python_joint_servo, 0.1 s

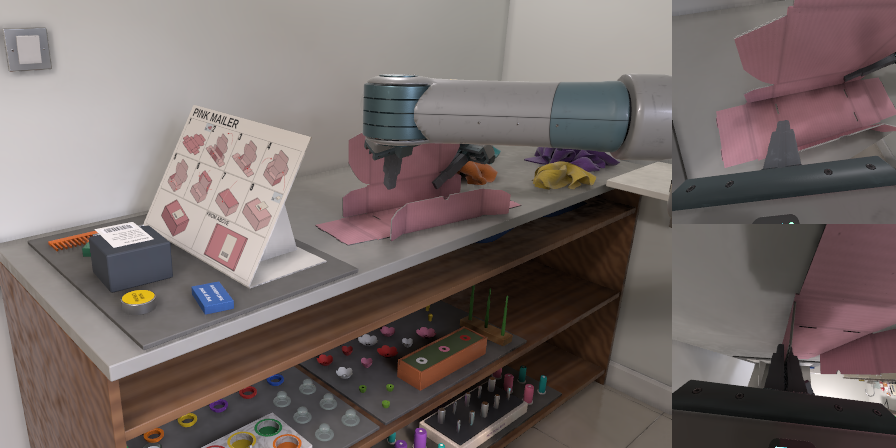R joints 70 47 -83 76 -47 45 -69, 735 -188 890, 24 80 -54, -95 32 5, 2. L joints 90 35 -95 98 -100 55 -137, 710 70 954, 33 -39 -86, -45 -87 22, 0. Torso joints 699. Base. Camera -78 1256 1381, 58 -73 -35, -78 -63 2
right.servo_j([1.214, 0.819, -1.454, 1.333, -0.825, 0.790, -1.199])
right.gripper.move(0.002)
left.servo_j([1.564, 0.606, -1.654, 1.716, -1.748, 0.967, -2.394])
left.gripper.move(0.000)
torso.move(0.699)
base.move(0.000, 0.000, 0.000)

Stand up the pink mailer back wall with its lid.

right.servo_j([1.211, 0.808, -1.443, 1.305, -0.817, 0.821, -1.234])
right.gripper.move(0.000)
left.servo_j([1.524, 0.606, -1.668, 1.598, -1.873, 0.860, -2.419])
